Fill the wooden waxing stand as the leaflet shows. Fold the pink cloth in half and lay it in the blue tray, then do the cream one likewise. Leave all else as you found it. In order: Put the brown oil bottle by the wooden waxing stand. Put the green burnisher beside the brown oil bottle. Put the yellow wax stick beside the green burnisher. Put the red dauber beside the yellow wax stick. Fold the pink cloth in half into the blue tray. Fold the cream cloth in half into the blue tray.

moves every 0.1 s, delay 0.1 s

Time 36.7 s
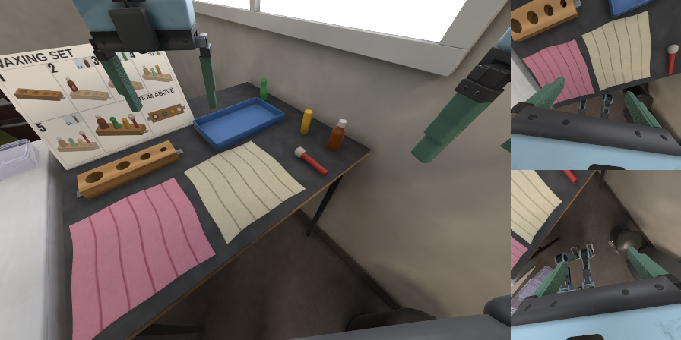C547 R563539286500600500599500510110e622486236 L467538314500600500600500509110e407504270

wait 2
R502500501500501500500
R505500502501502500500
R508499503502503501500
R511499504503504501500e506503492
R514499505503505501500e506503490
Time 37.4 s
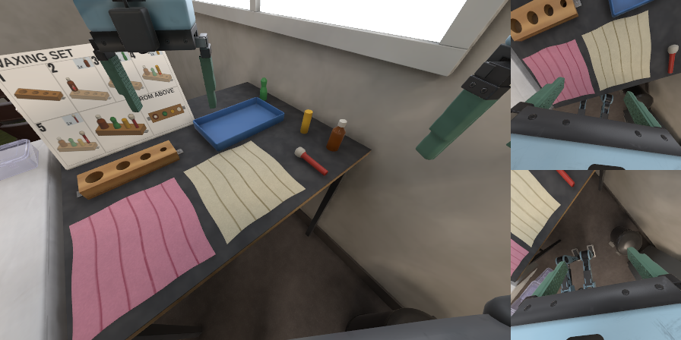C547 R566539287500600502600500507110e624487235 L467538314500600500600500509110e407504270

R516500506503506501500e508506489
R519500507504507502500e510509488
R522500508505508502500e512510487
R524501508505509503500e513512486
R526503508505510503500e513514486
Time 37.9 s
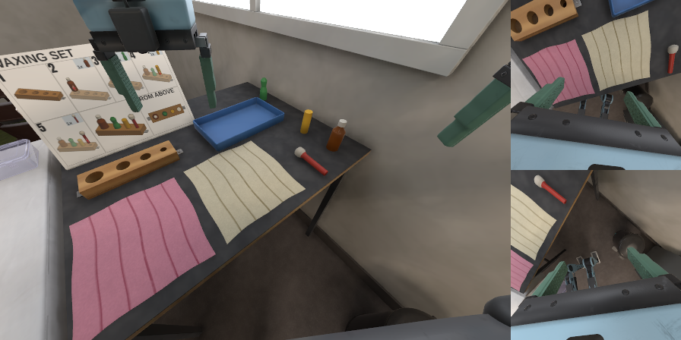C547 R576539290497600509600504494110e629491229 L467538314500600500600500509110e407504270

R527504508505511503500e514517486
R528506508505511503500e514519486
R529508508505510504500e515521486
R529510508505510504500e515524487
R527513509505510504500e514526490
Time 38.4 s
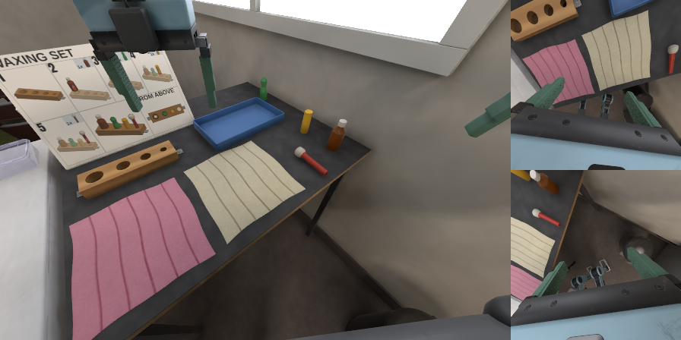C547 R591542295492598520596513476110e636501222 L467538314500600500600500509110e407505271

R525516509504510505500e513528492
R523518510504509505500
R520520511504508505500
R515522513503507504500e511531502
R511524514503506504500e509532506
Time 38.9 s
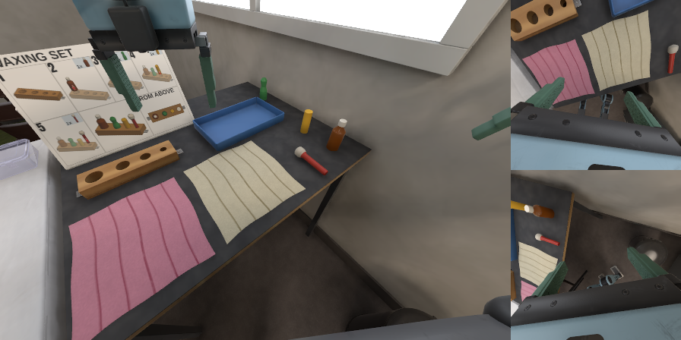C547 R603551300487595529589524461110e644516218 L467538314500600500600500509110e407504270

R506525516503505504500e507532509
R501525517503504504500e505531512
R496524519502502503500e504529515
R492523521502501502500e501525521
R488522522503500501500e500523523
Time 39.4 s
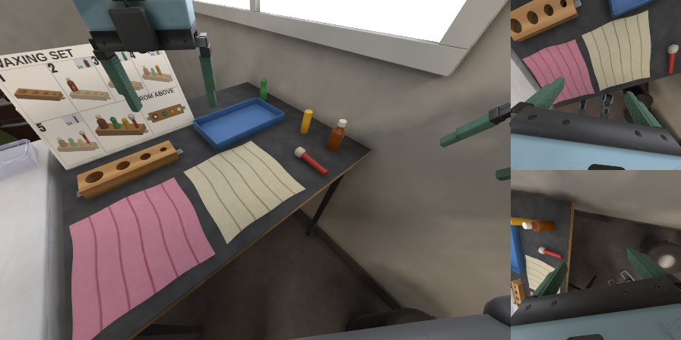C547 R604564310482592534584532457110e647533223 L467538314500600500600500509110e407504271

R483520523503499500500e497523524
R480517523503498499500e495518527 Le500499499
R478515523504498497500e495512528
R474511525505497496500e492508531
R473509524505496496500e490505531
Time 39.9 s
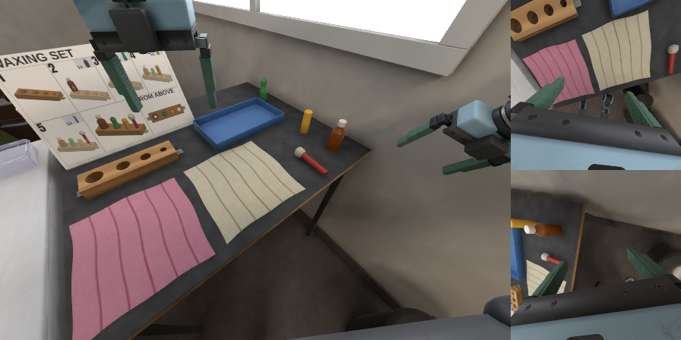C547 R594574322483590539586533461110e645543237 L467538314500600500600500509110e407504271

R474507522505496495500e491502527
R475504521505496494500e489498528
R475501520505495493500e489494526
R476499518506495493500e488491524
R478497517507496492500e488491523
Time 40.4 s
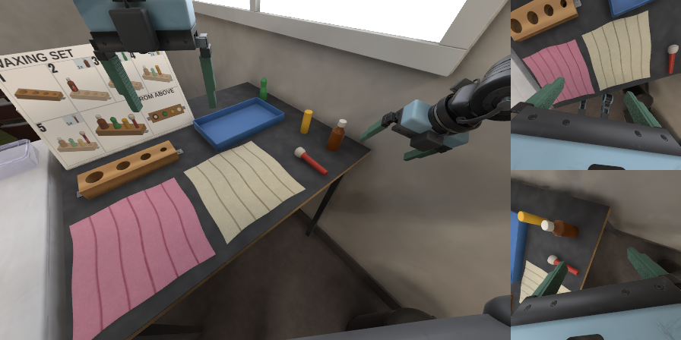C547 R580576334489588546592527472110e639544253 L467538314500600500600500509110e407504270

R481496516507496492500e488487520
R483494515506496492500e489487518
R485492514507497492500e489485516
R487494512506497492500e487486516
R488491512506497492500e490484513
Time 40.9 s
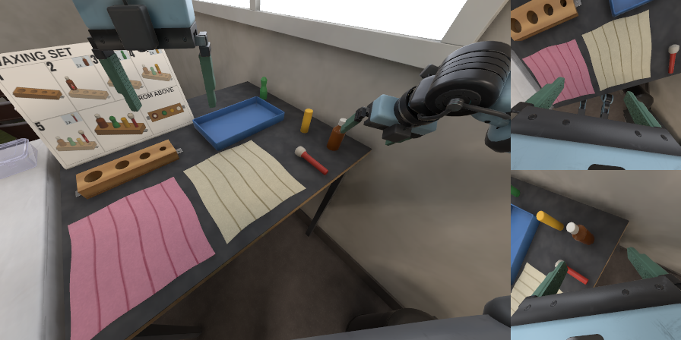C547 R570573341498583556597515481110e633536263 L467538314500600500600500509110e408504270

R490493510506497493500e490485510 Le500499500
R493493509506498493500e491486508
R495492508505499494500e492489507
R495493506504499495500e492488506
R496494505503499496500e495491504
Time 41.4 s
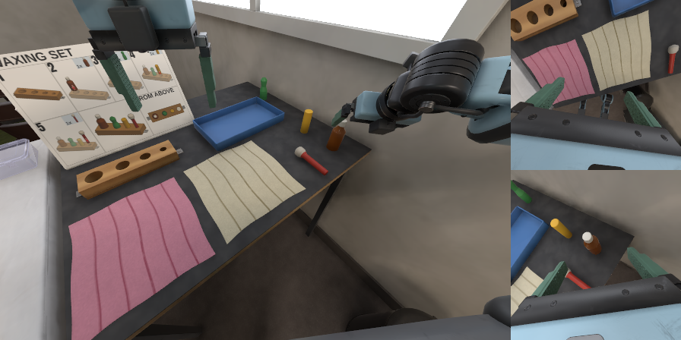C547 R566569346506576564599505485110e628529268 L467538314500600500600500509110e408504270

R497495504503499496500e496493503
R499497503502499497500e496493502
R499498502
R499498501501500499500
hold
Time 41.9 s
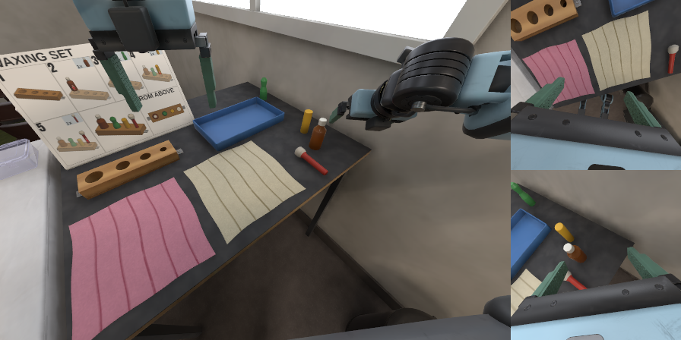C547 R565567348509573567599500487110e625525270 L467538314500600500600500509110e408504270

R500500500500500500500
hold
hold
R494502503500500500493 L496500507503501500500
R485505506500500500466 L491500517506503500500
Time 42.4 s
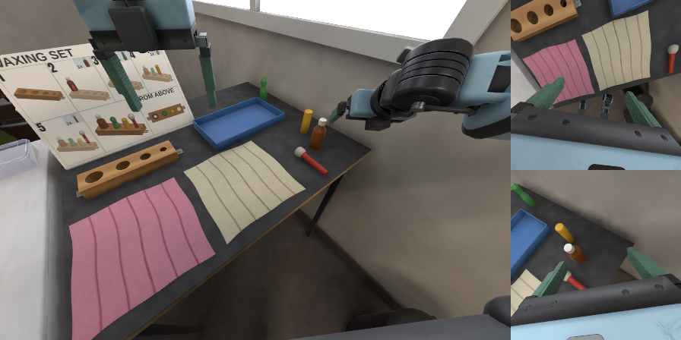C547 R565567348509573568599500487110e625525270 L467538315500600500600500509110e407504270

R473509511 L484500532511506499500
R466511514500500500478 L478500545516508499500
R470510512 L473500554519509499500e488507498
R480507508 L472499556521510500500
R491503504 L473498555521509500500
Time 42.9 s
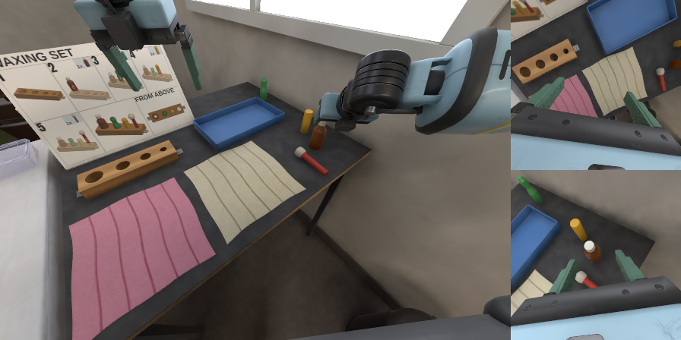C547 R551572354509573567599500487070e615525280 L457538336503597526600498496110e404507270

L476498550519509499500
R500500500 L482498537514507499500
L488499524509504500500
L495499512505502500500
hold
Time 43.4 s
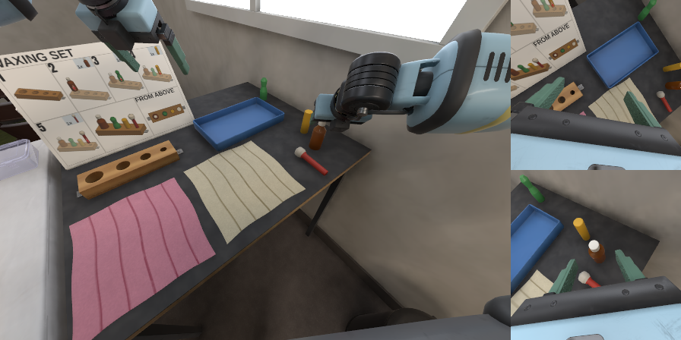C547 R549572355509573567599500487070e613525282 L447537356508587548599500483110e399513270

L500499500
hold
hold
R500504502
R501510505
R501520509
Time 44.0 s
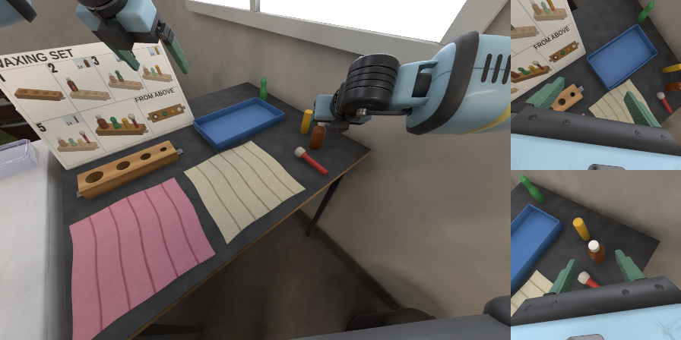C547 R549573355509573568599500487070e613525282 L447537356509587549599500483110e398513270

R502527513500500500497
R502529515
R502527516501500500496e494511506
R502523516e493509506
R502519516e494508505 Le500496498
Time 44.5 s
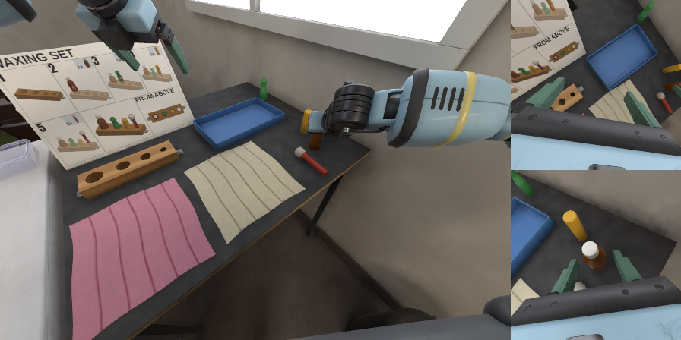C547 R551587363509573568599500487064e610532285 L447537356509587549599500483110e398514270

R502513512
R501508508
hold
R500501501
hold
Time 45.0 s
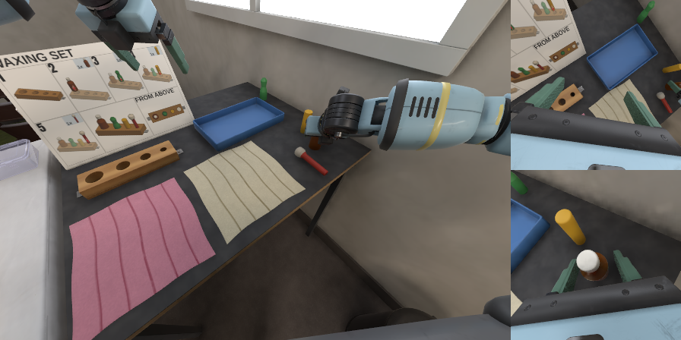C547 R551592367509573568599500487064e608535287 L447537356509587549599500483110e399512270

R500500500500500500460
R500500500500500500460
R500500500500500500460
R500500500500500500460
R500500500500500500490
R500500500500500500490
R500500500500500500490
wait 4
R500495500
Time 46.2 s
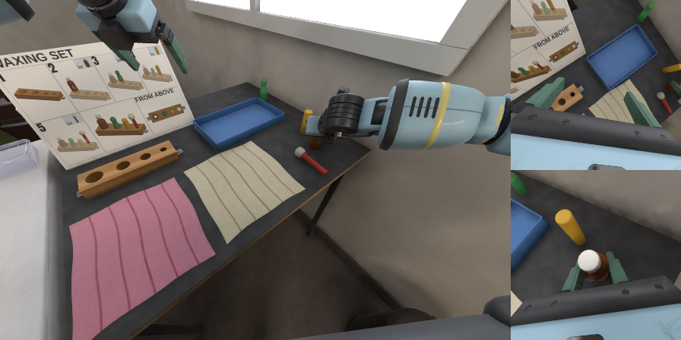C547 R551592367509573568599500487039e608535287 L447537356509587549599500483110e399512270

R500489499
R499478499
R497470500
R489465499
R479464498
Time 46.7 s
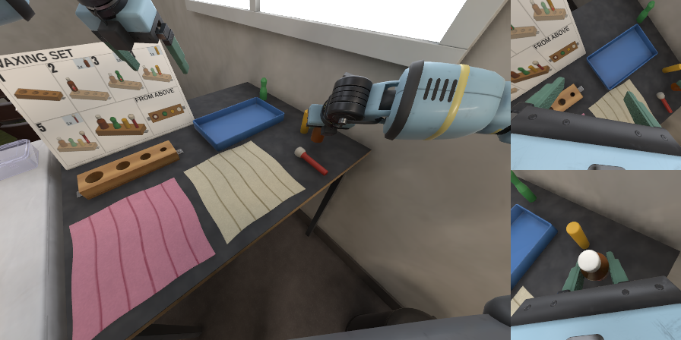C547 R550582367509573568599500487039e608531286 L447537356509587549599500483110e398512270

R469466497
R465470497e474481509
R471478497
R481486498
R491494499500499501500
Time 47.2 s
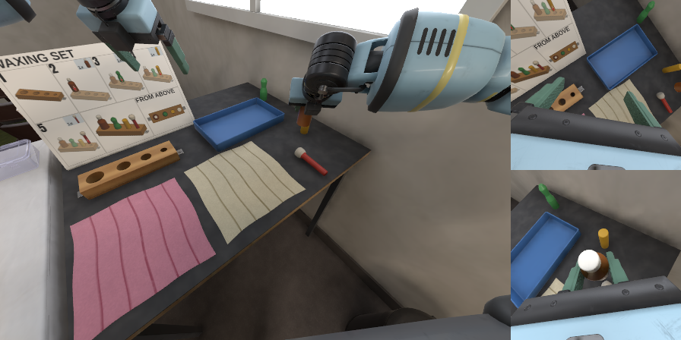C547 R535568366509573568599500487039e598523290 L447538356509587549599500483110e399513270

hold
R500500500
hold
hold
B501499506
B502497517
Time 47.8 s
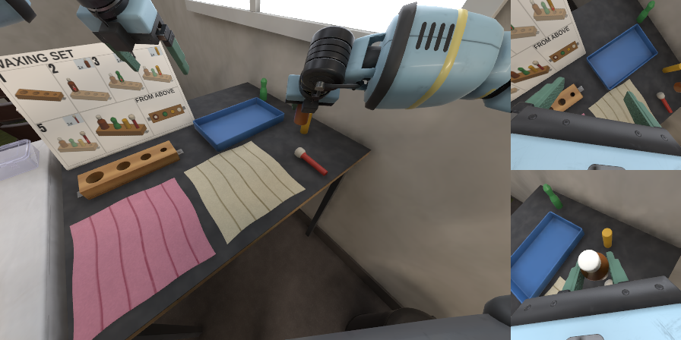C547 R534567366508573568599501488039e596522290 L447538356509587549599500483110e399513270

B503495530
B505494541
B506492551
B507491559
B508489567
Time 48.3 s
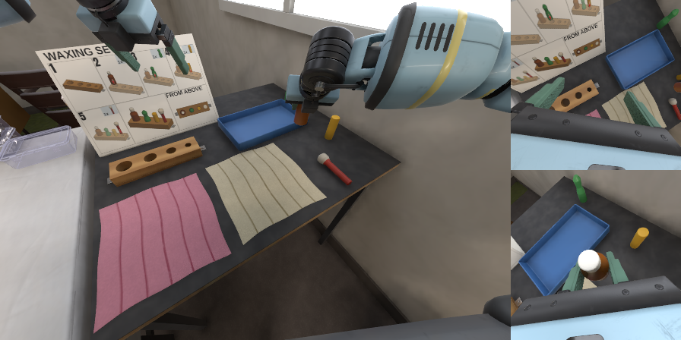C547 R534567366508573568599500488039e598522288 L447538356509587549599500483110e400513272

B509489573
B510488577
B510488578
B510488578
B509489575
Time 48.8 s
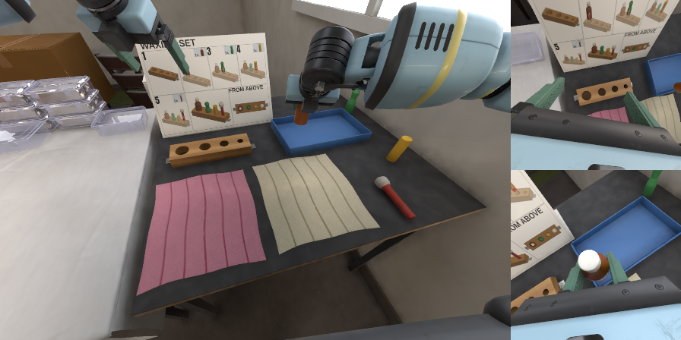C547 R534567366508573568599500488039e598522287 L447538356509587549599500483110e400513272

B509489571
B508490565
B507491557
B506493548
B504494538
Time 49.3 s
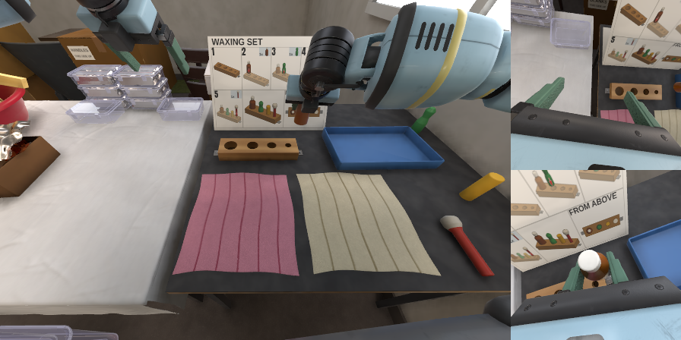C547 R534567366508573568599500487039e598522288 L447538356509587549599500483110e399513271

B503496526
B502498514
hold
hold
hold
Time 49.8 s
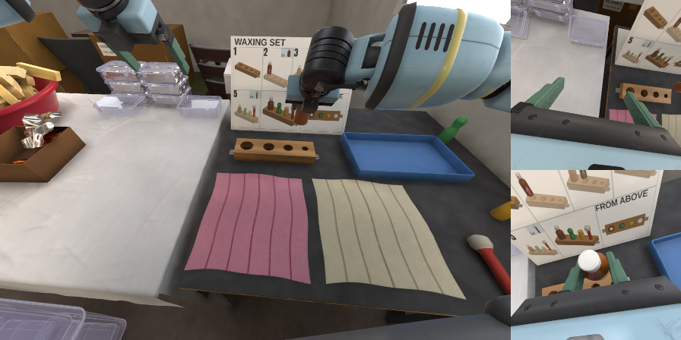C547 R534567366508573568599500488039e596522290 L447538356509587549599500483110e398513270

hold
hold
R491501499500497500500
R480503497500492500500
R463507494500486500500
R449510492500481500500
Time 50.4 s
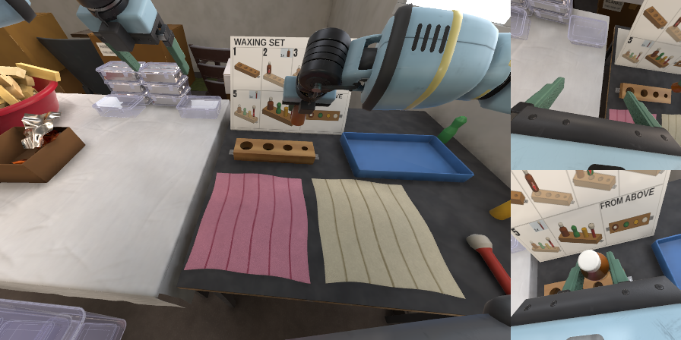C547 R530567365504573568600501493039e595522291 L447538356509587549599500483110e398513270

R441511490500478500500
R439511490500477500500
R443512490501478500500
R451514491501481500500e477507507
R468516494500488500500
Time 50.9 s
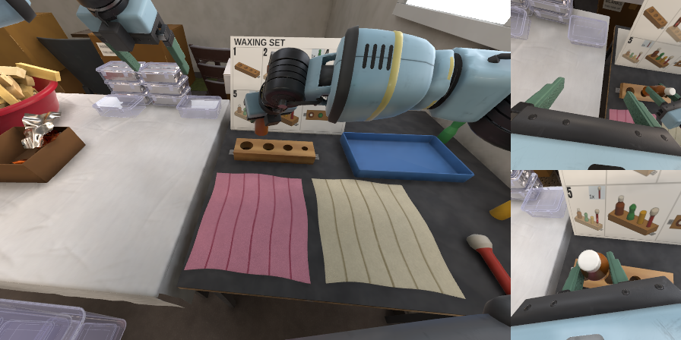C547 R500573360479573565595500531039e583527296 L447538356509587549599500483110e399513270

R485518497500494500500
R496515499
R499510500500499500500
R500505500
hold
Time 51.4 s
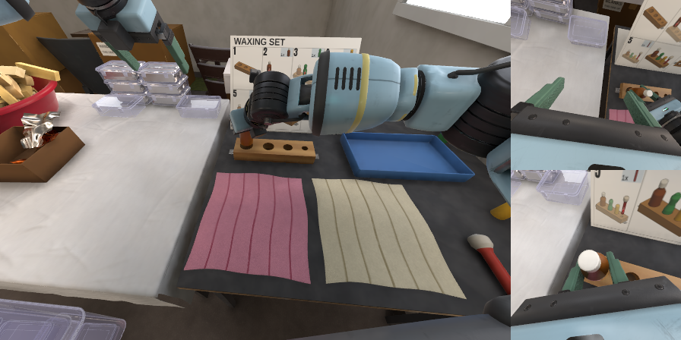C547 R491581358471573562591500542039e578530297 L447537356509587549599500483110e398512270

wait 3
R500500500
hold
R499502501
R499504501
R499505501
R500505501
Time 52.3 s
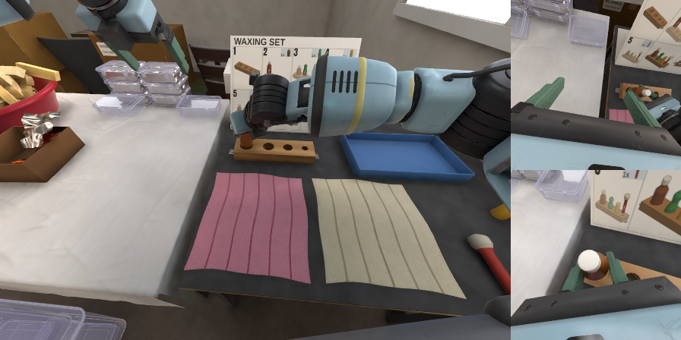C547 R491582359471573562591500542039e578531297 L447537356509587549599500483110e399512270

R500505501
R500505500
R500505500
R500506499
R500506500
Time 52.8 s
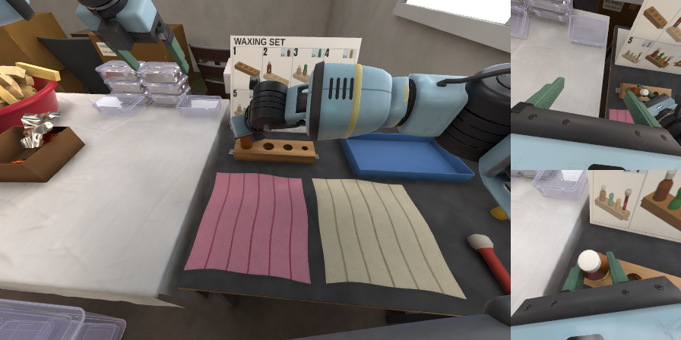C547 R491585359471573562591500543039e578532298 L447537356509587549599500483110e399512270

R500505500
R500505500
R500505500
R500505500
R500505500
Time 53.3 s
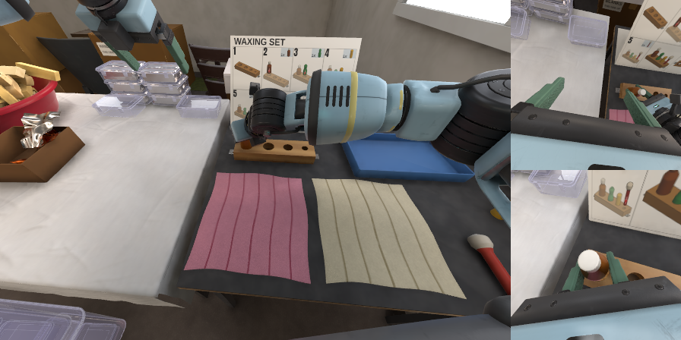C547 R491588359471573562590500543039e578534298 L447537356509587549599500483110e399512270

R500505500
R500505500
hold
R500501500
hold
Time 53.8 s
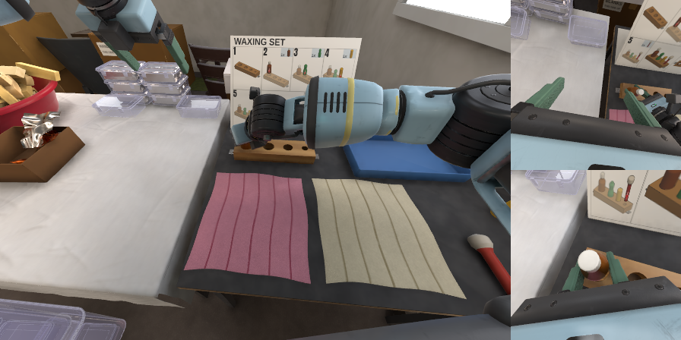C547 R491590359471573562591500543039e577536298 L447537356509587549599500483110e398512270

hold
R500501500500500500512
hold
hold
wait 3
R501495496
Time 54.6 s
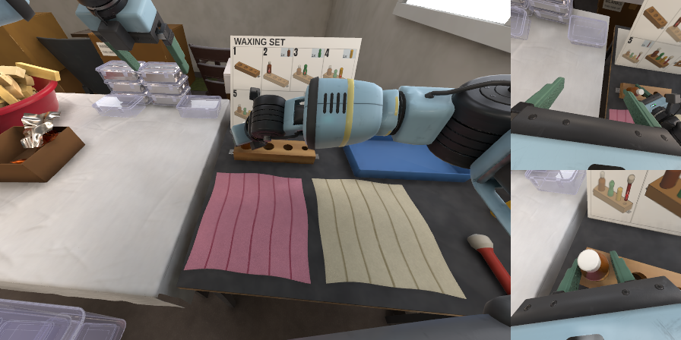C547 R491591359471573562591500543051e577536298 L447537356509587549599500483110e399512270

R503490492
R507482486
R511477482
R516474481500502500500
R524477484500504500500
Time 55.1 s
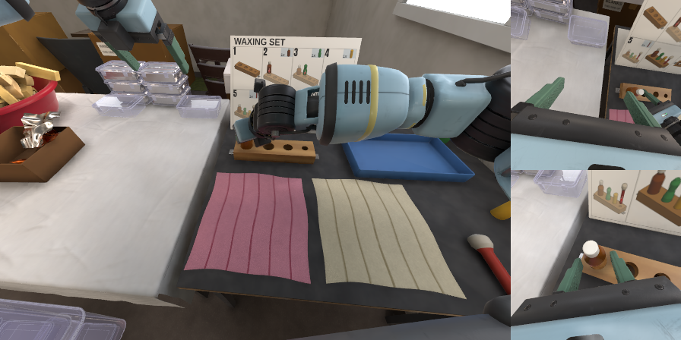C547 R494582352471573562591500542051e582531297 L447537356509587549599500483110e399512270

R538484492499507500500e530487490
R552492500499511500503e535492486
R561498505500514500500e538498484
R565500507500515500500e538501482
R567500507500516500500
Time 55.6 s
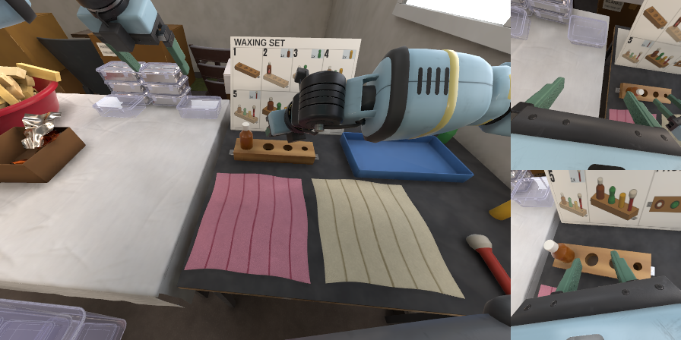C547 R519577351483573567597500525054e599527290 L447538356509587549599500483110e398513270

R566499507500516500500
R566500507499516500500
R566500507499516500503
R566500507500515499500e527502477
R566499506500515499503e525502477
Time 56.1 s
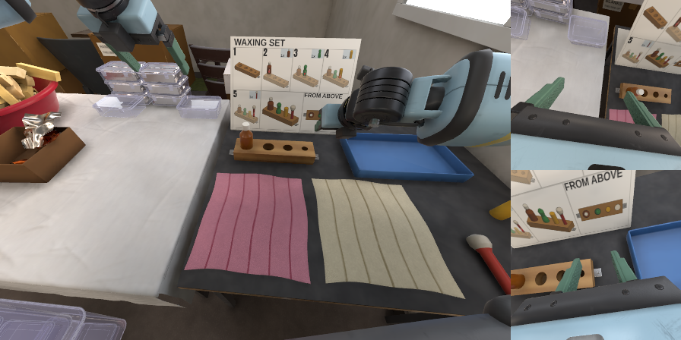C547 R555577355502573568600501496057e618529279 L447538356509587549599500483110e398513270

R566499506500516500500e522504478
R566500506500516500500e520505479
R565500506500515500500e517504480
R565499506500515500500
R566500505500516500503
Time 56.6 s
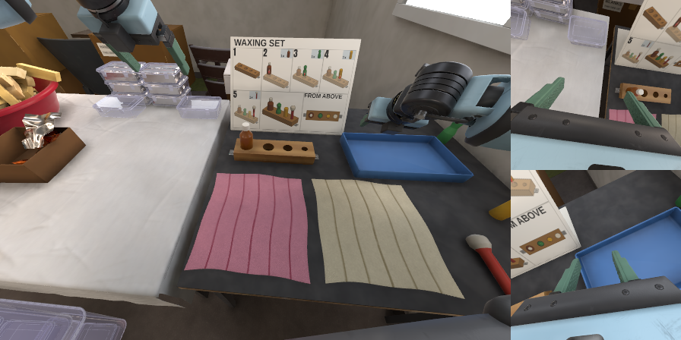C547 R590576358522573565595500468058e630531267 L447538356509587549599500483110e398512270

R566499505500516500500
R566499505500516499500
R565499505500515499500
R565500505500515500500e502500495
R565500505500516500503e500498499
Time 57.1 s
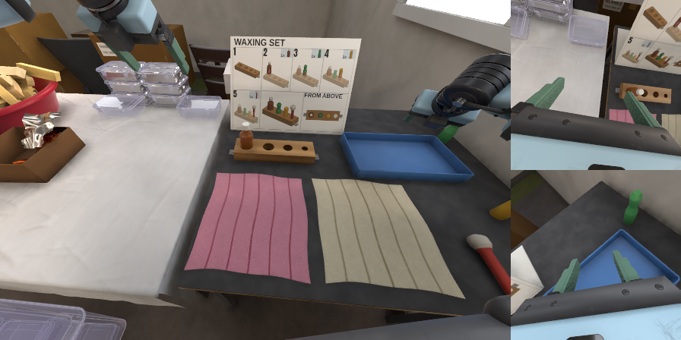C547 R626576361539573556582500442061e635534260 L447538356509587549599500483110e398513270

R562499505500515500500
R557499504500514500500
R542499503500510500500
R526499502500506499500
R512499502501503499500
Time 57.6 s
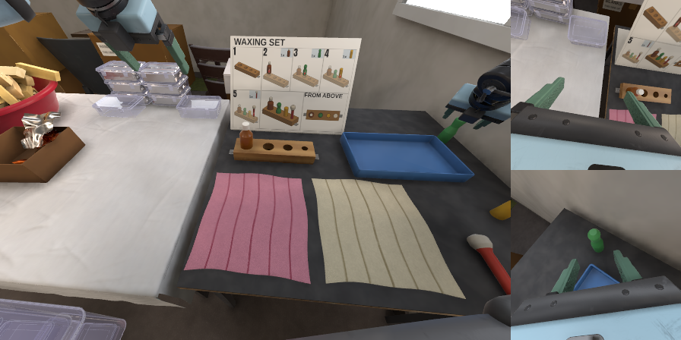C547 R655576363551574544566500425064e634534262 L447537356509587549599500483110e398513270

hold
hold
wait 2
R502504502
R505509505
R509517509
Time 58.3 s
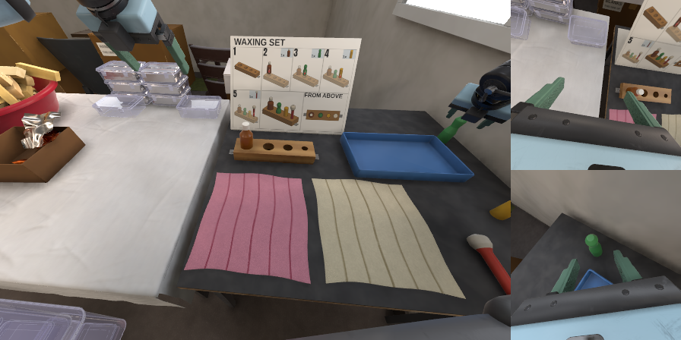C547 R657576364552573544564500424064e633534263 L447537356509587549599500483110e398513270

R512523513499500500497
R513525514
R513523513500499499494
R513519511
R511516510501500500500
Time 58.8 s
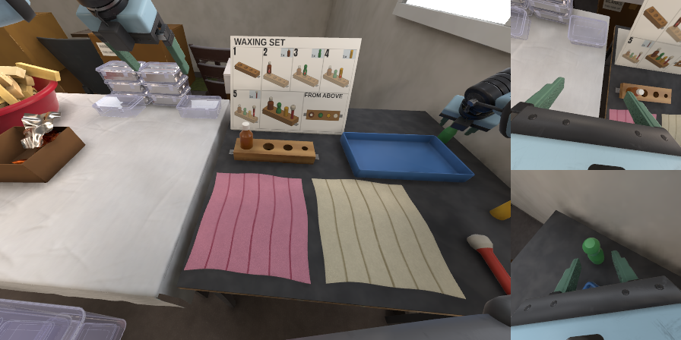C547 R663587370552573544565499424057e628539270 L447538356509587549599500483110e398512270

R508512508
R505508504
R503503502
hold
hold
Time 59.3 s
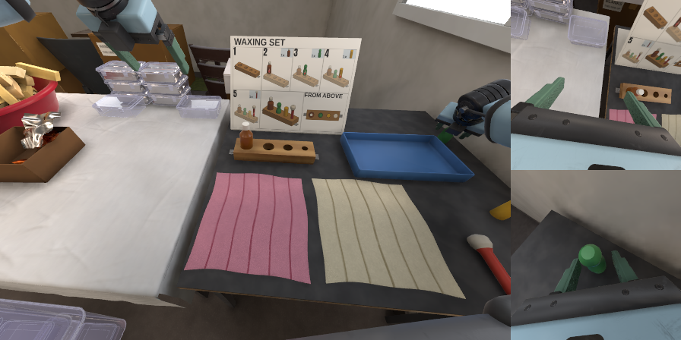C547 R667593374552573544565500424057e624542274 L447537356509587549599500483110e398512270

R499500500500500500460
R500500500500500500460
R500500500500500500460
R500500500500500500460
R500500500500500500490
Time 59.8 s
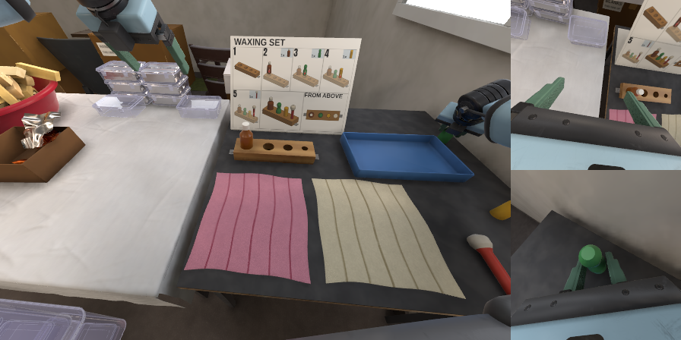C547 R667593374552573544565500424033e624542274 L447537356509587549599500483110e398512270

R500500500500500500490
R500500500500500500490
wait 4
R500495500
R500488500
R499478500
R496472500500499500500
R485473499499496500500
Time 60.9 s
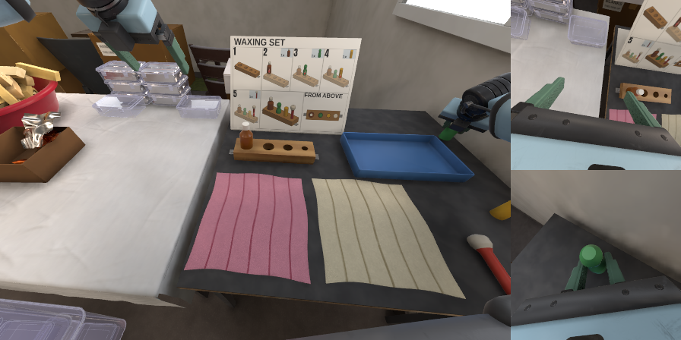C547 R667588374552573544565500424032e625540274 L447537356509587549599500483110e398512270

R472479498500493500500e511486486
R457488497500490500500
R448495495500488500500
R442498495500486501500
R441499494499486501500
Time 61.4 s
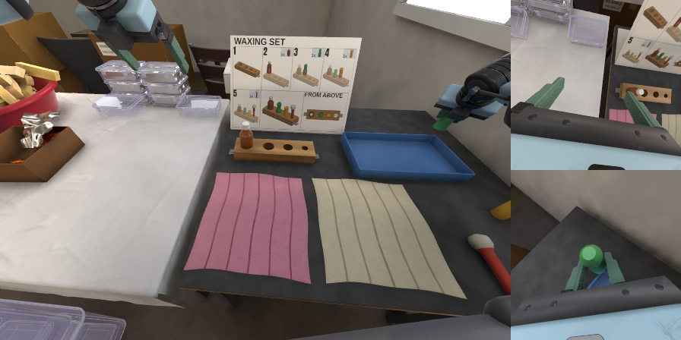C547 R649578372546573551575499434032e630534267 L447537356509587549599500483110e399512270

R441499494499486500500
R441499495500485500500e502497498
R441499495500485501500e498496500
R440498495500486501500e496495504
R440499494500486500500e495496506
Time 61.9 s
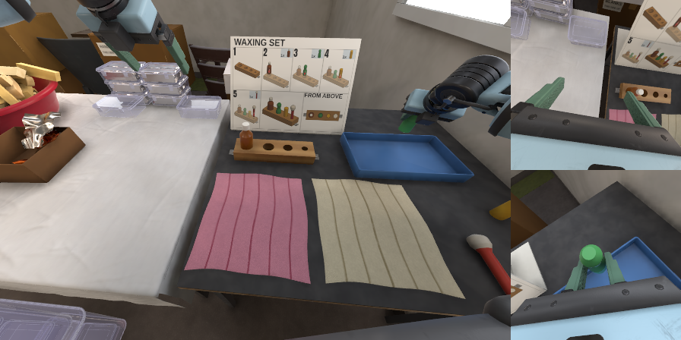C547 R618578369530573561590500456032e632534264 L447537356509587549599500483110e398513270

R440499494500486500500
R441499494500486500500
R441499494499486500500
R441498494499486500500
R440498493500485501500e486494514
